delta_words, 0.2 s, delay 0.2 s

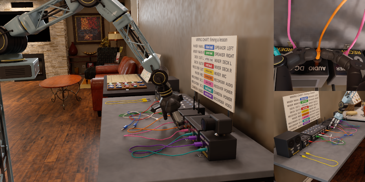R 193 426 1180, 34 93 10, -17 -5 98, 6, tips 0 -18 159, 30 126 155, 0 12 161, -30 126 155. Camera 469, -1 20 98, 100 3 0

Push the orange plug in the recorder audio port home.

R left 15 down 7 near 2 tipaway 1 ccw 1 tipright 3 open 6t500498499i500499501m500504500r500499501
